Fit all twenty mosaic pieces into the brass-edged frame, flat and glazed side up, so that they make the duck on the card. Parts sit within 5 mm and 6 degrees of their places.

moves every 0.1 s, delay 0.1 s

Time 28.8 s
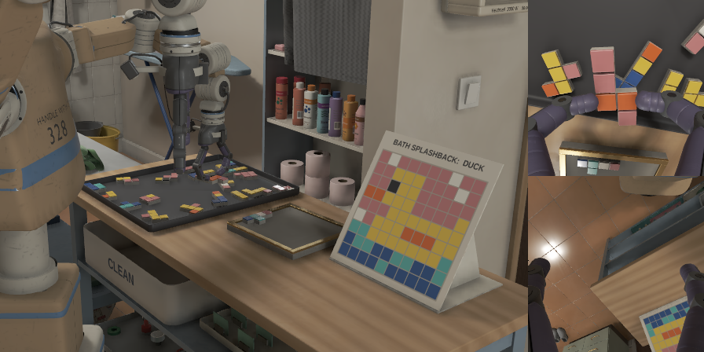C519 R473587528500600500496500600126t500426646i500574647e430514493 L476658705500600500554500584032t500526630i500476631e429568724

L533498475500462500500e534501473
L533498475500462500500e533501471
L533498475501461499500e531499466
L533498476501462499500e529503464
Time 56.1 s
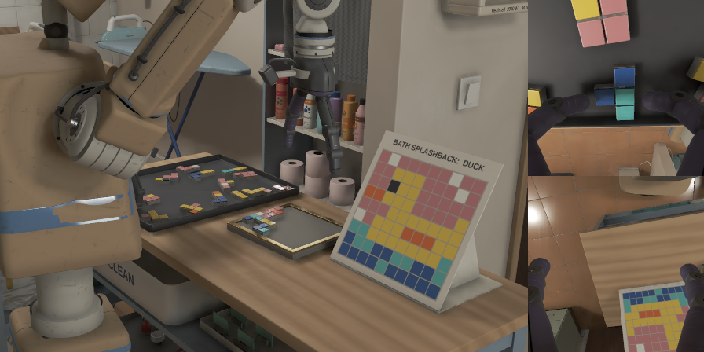C519 R522587528500600500457500590126t500426646i500574647e496514478 L421672696500600500562500421047t500532630i500469631e377573689

hold
hold
hold
Lt500496500i500505500
hold
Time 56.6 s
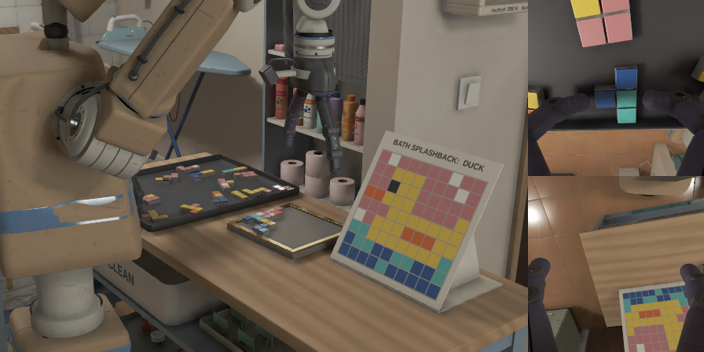C519 R522587528500600500457500590126t500426646i500574647e496515478 L421674696500600500562500421047t500532630i500469631e377573689

Li500505500
Lt500494500i500505500
Li500505500
Li500505500
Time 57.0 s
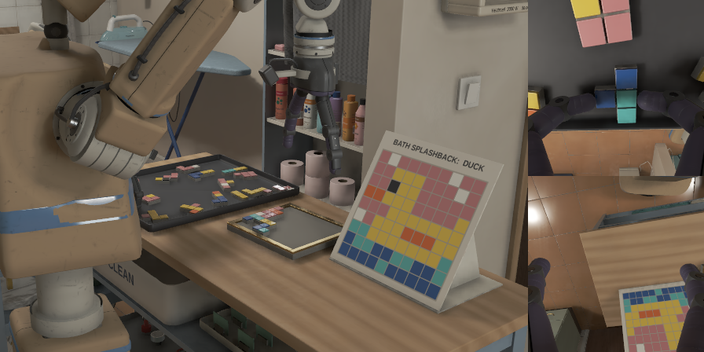C519 R522587528500600500457500590126t500426646i500574647e496515478 L421674696500600500562500421034t500526630i500475631e377573689

Lt500501499i500502499
Lt500499498i500505498
L499496499i500505497
L499492499t500497499i500505498
L500483498500498500500t500496499i500506498
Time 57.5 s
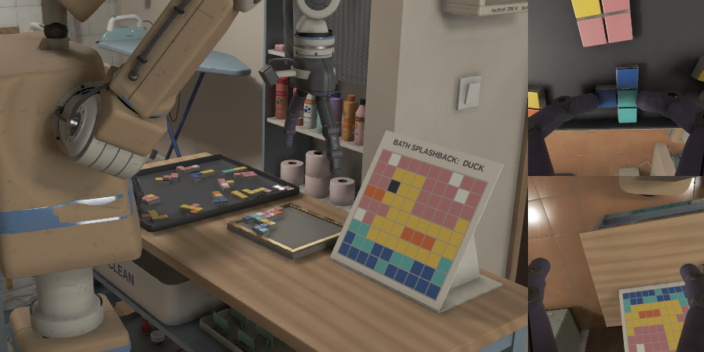C519 R522587528500600500457500590126t500426646i500574647e496515478 L421673696500600500562500421033t500526630i500477630e377573689

L500473498500494500500t500495498i500507498
L508469495500485500500t500494498i500508498
L520472490500474500500i500509497
L532479486500467501500t500494498
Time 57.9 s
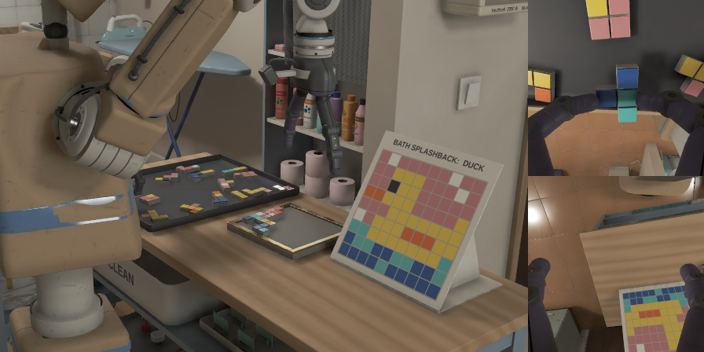C519 R522587528500600500457500590126t500426646i500574647e496515478 L423663695501600500570499429032t500526630i500477631e374572689

L538490483500465501500
L541497482500464500500
L543498481499464500500
L542498481499464500500
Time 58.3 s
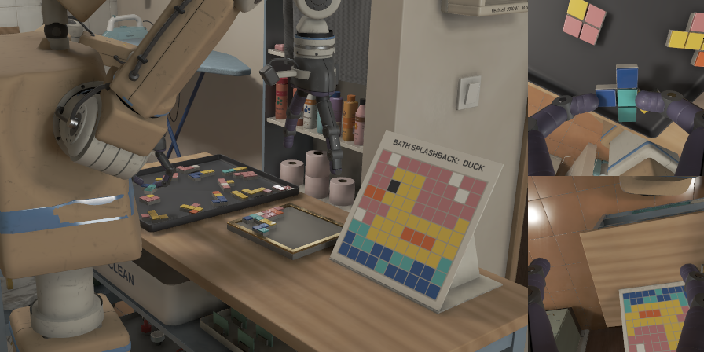C519 R522587528500600500457500590126t500426646i500574647e496515478 L439659689500600500596500474032t500526630i500477631e390569691

L541498481500465500500
L542498481500464499500e544497492
L541498481501465499500e544493489
L542498481501464500500e546497485
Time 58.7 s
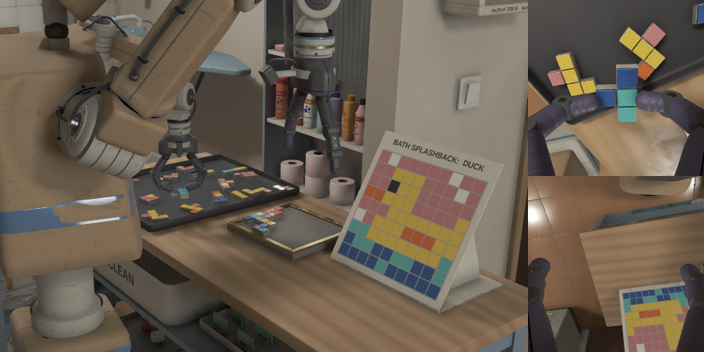C519 R522587528500600500457500590126t500426646i500574647e496515478 L457659681500600500596500527032t500526630i500477631e410567689

L542498481500464500500e543501484
L541498481500465499500e540499481
L542498482500464499500e541498477
L538498484500471499500e536504476
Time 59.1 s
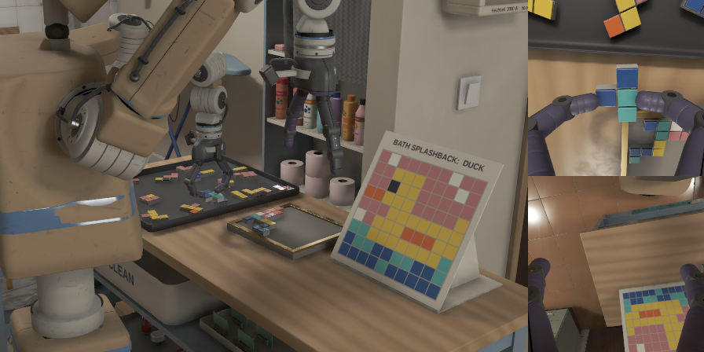C519 R522587528500600500457500590126t500426646i500574647e496515478 L476658673500600500568501573032t500526630i500477631e428566682

L530497486501485499500
L521496490501494500500
L512494494
L505495497500500499500
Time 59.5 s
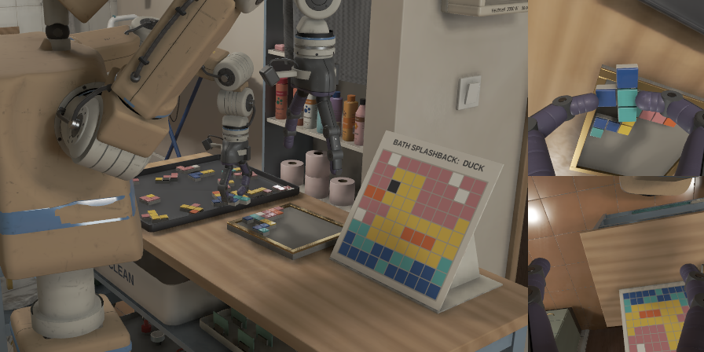C519 R522587528500600500457500590126t500426646i500574647e496515478 L491658667499600500545500589032t500526630i500477631e441567672

L501497499
hold
hold
hold
hold
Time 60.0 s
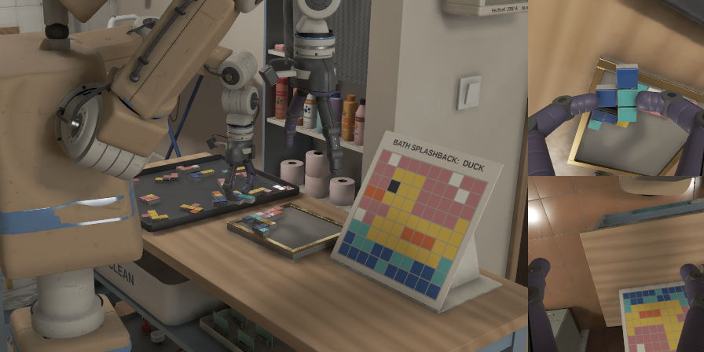C519 R522587528500600500457500590126t500426646i500574647e496515478 L492657666500600500545500589032t500526630i500477631e442567671

hold
L497499500
hold
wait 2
B499502497
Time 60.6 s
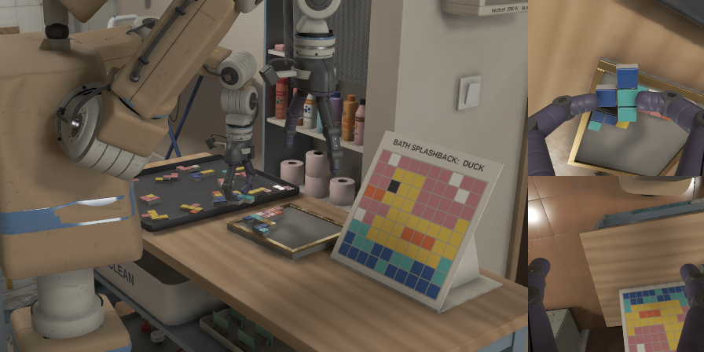C519 R522587528500600500457500590126t500426646i500574647e496515478 L492657666500600500545500589032t500526630i500477631e442567672

B496507487
B493515472
B490524459
B486531447
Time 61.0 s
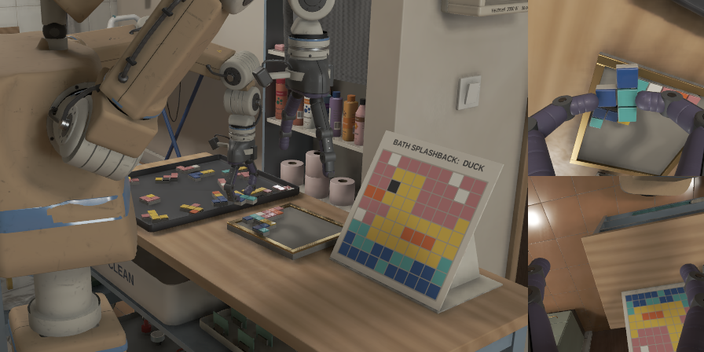C519 R519587525500600500461500592126t500426646i500574647e490515477 L494657665500600500549500587032t500526630i500477631e444567673

B484535438
B483540432
B482542429
B481542427
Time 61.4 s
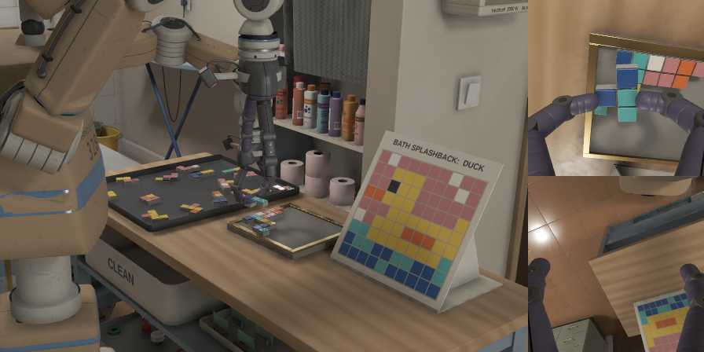C519 R499587519500600500478500598126t500426646i500574647e463515476 L501657661500600500564500577032t500526630i500477631e453567678

B483539432
B484537437
B486532446
B489524458
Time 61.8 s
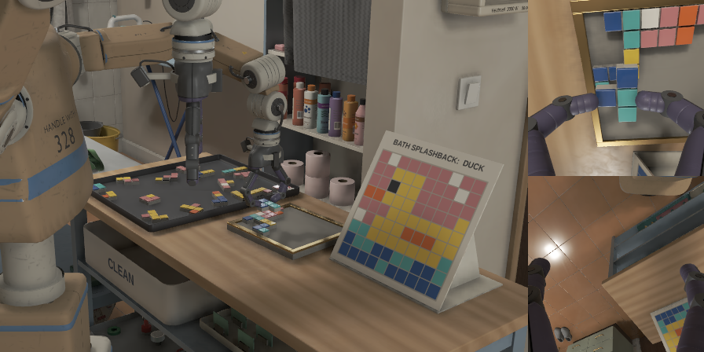C519 R477587516500600500499500600126t500426646i500574647e432515482 L508657654500600500578500562032t500526630i500477631e465567680

B492516471
B496509485
hold
hold
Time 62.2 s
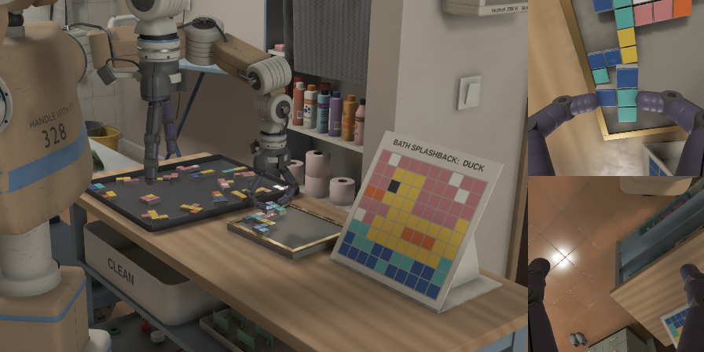C519 R467587516500600500508500600126t500426646i500574647e419515486 L511657651500600500584500554032t500526630i500477631e471567680

hold
hold
hold
hold
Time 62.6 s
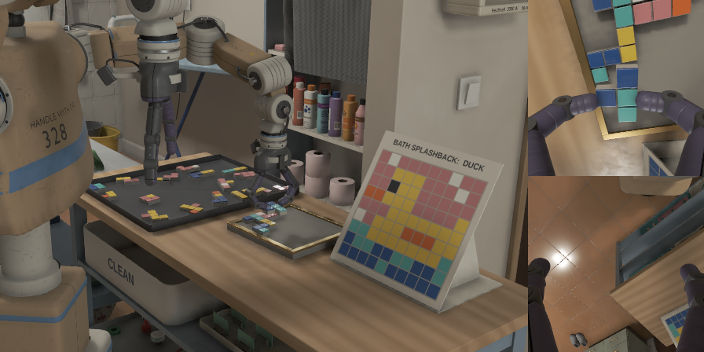C519 R467587516500600500508500600126t500426646i500574647e419515486 L511657651500600500584500554032t500526630i500477631e470567681

hold
L500505493499496500500
L501512487499491499500
L501516489499490499500
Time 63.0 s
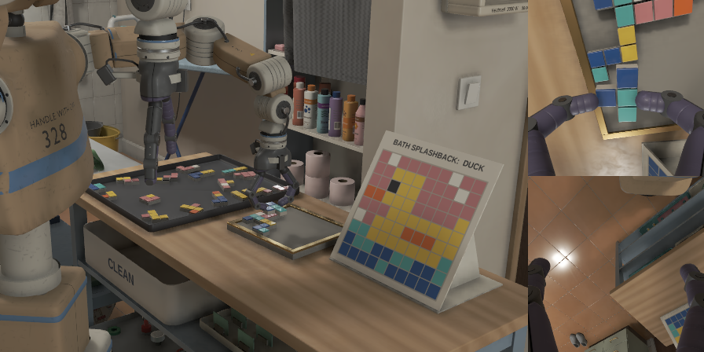C519 R467587516500600500508500600126t500426646i500574647e419515486 L511658650500600499582500557032t500526630i500477631e471568680

L500516495498492499500
L499512499499495499500
L499508500
L499503500
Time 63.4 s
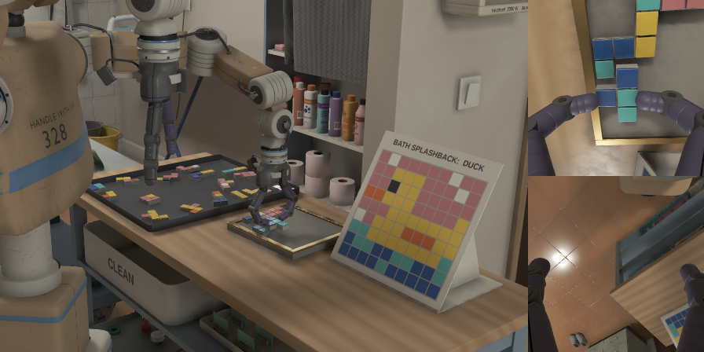C519 R467587516500600500508500600126t500426646i500574647e419515486 L512665647501600498575501566032t500526630i500477631e471573678

hold
hold
L498505500499500500500
L498510500
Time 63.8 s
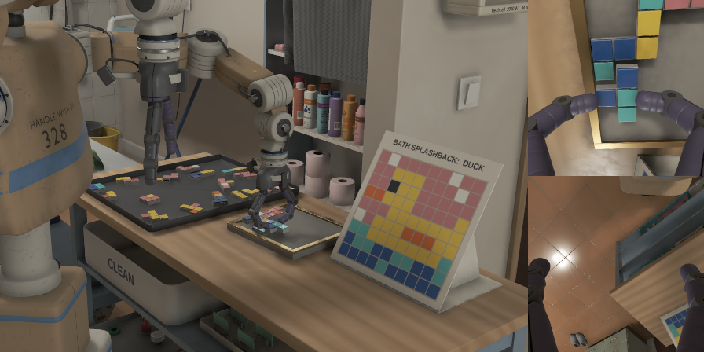C519 R467587516500600500508500600126t500426646i500574647e419515486 L512666647501600498575500566032t500526630i500477631e471574678

L498507501
L497502501
L497500500
hold
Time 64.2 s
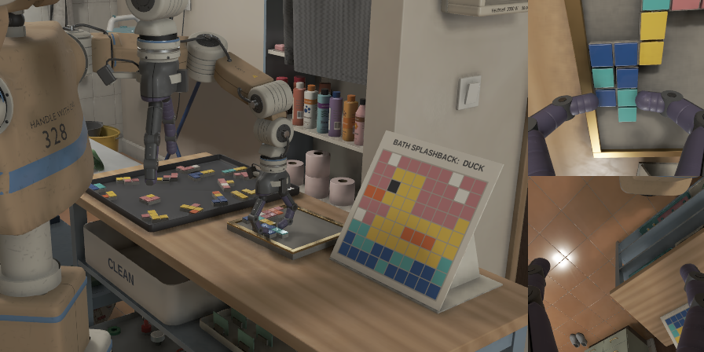C519 R467587516500600500508500600126t500426646i500574647e419515486 L511670647501600497575501566032t500526630i500477631e471576678

hold
L499499500t500496499i500507497
Lt500499500i500503499
Lt500501500i500499500
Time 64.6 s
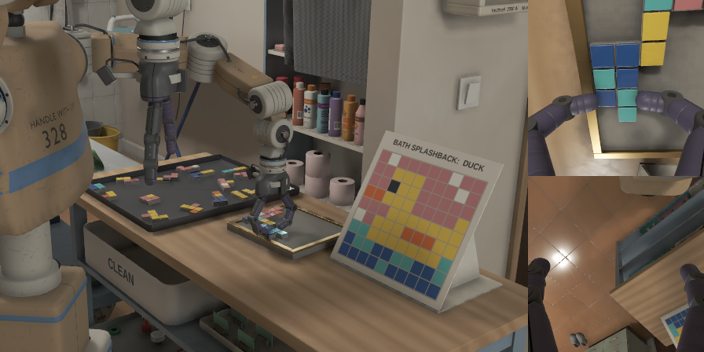C519 R467587516500600500508500600126t500426646i500574647e419515486 L511670647501600497575501566032t500526631i500477631e471576678

Lt500503500i500496500
Lt500505500i500495500
Lt500503500i500495500
L499493500
L498485501500501500500
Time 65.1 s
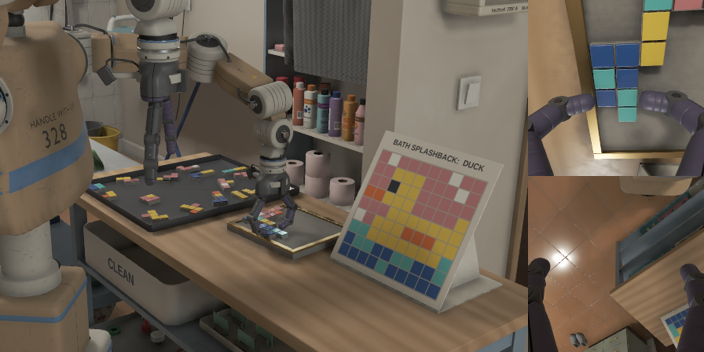C519 R467587516500600500508500600126t500426646i500574647e419515486 L511670647501600497575501566041t500530631i500472631e471576678

L498475506500504500500
L497468513500510500500
L495473530500519500500
L494483546501527500500
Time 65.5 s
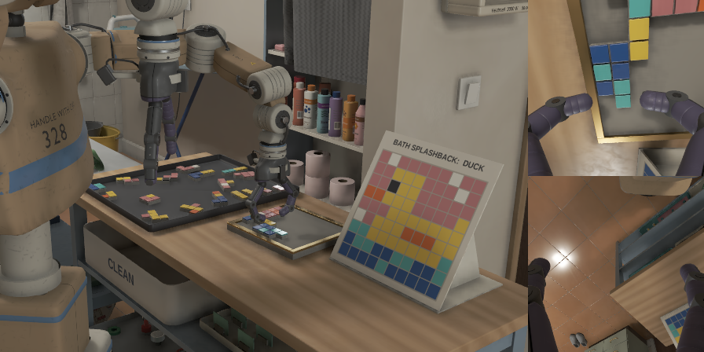C519 R467587516500600500508500600126t500426646i500574647e419515486 L511661650501600497580501560042t500530631i500471631e470570682

L493492554501530501500
L493497556501530501500
L493499555501530500500
L493499556501531499500e486492520
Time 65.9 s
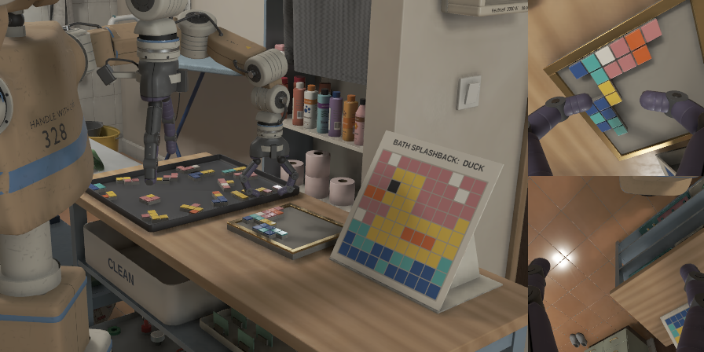C519 R467587516500600500508500600126t500426646i500574647e419515486 L509657672500600498598501522042t500530631i500471631e464565695

L493499555501531499500e487497518
L493498555501531500500e489504516
L493498555501530500500e491505512
L493500555501531499500e492506510
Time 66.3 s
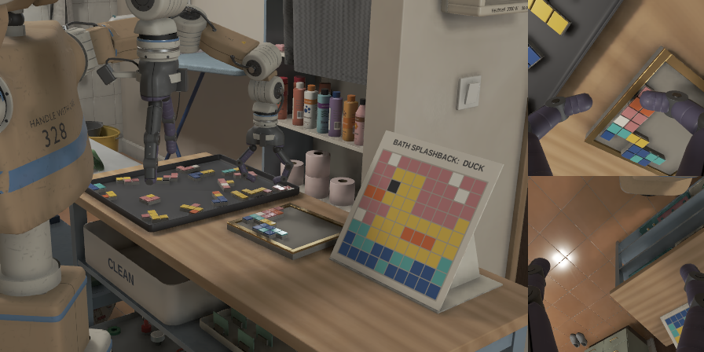C519 R467587516500600500508500600126t500426646i500574647e419514486 L506657696499600498597500475042t500530631i500471631e458564705

L494508550501531499500e498514506
L494518544502529499500e501523500
L496526527502520499500e505525496
L498529511501511499500
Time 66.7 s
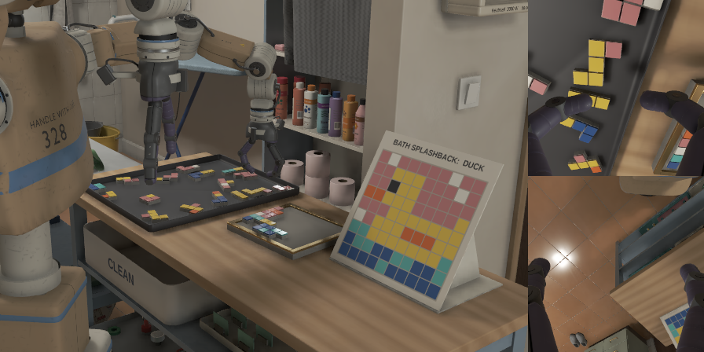C519 R467587516500600500508500600126t500426646i500574647e419515486 L504661719500600499576500435042t500530631i500471631e455570708

L499523501501505499500
L499513498
L498505498
L498500499500500500500
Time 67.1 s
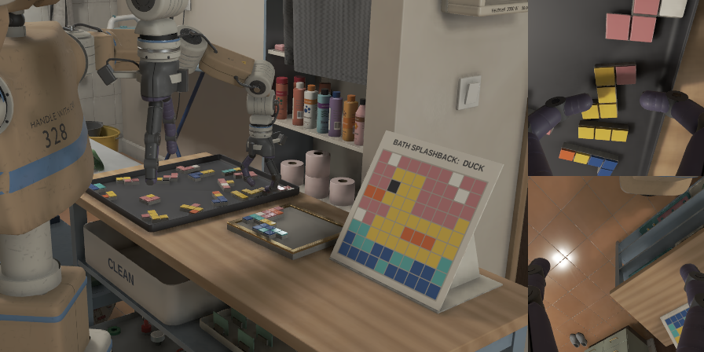C519 R467587516500600500508500600126t500426646i500574647e419515486 L504671722500600500569500427042t500530631i500471631e457577706

hold
hold
hold
hold
L499498498
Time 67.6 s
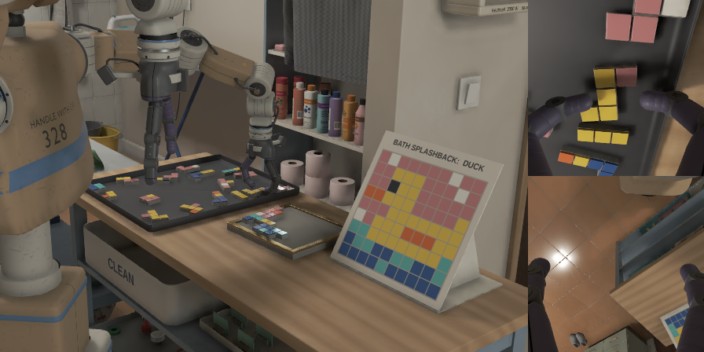C519 R467587516500600500508500600126t500426646i500574647e419515486 L504672723500600500569500427042t500530631i500471631e457577706

L499497497
hold
hold
hold
L494498502500499500500t500494500i500505500
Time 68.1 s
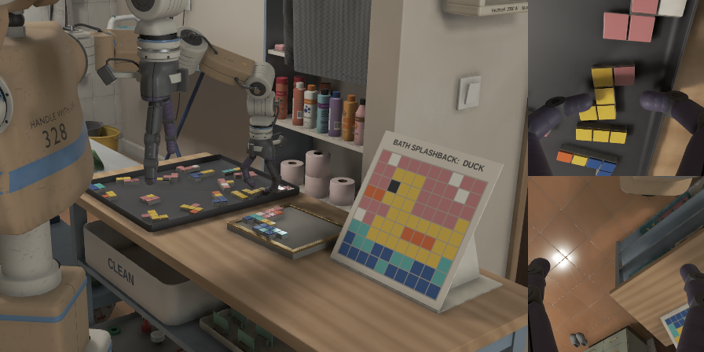C519 R467587516500600500508500600126t500426646i500574647e419515486 L504672722500600500569500427042t500530631i500471631e457577706

L490498505500498500500
Lt500497499i500501499
L497498500t500497498i500503498
L498498499t500499500i500502500
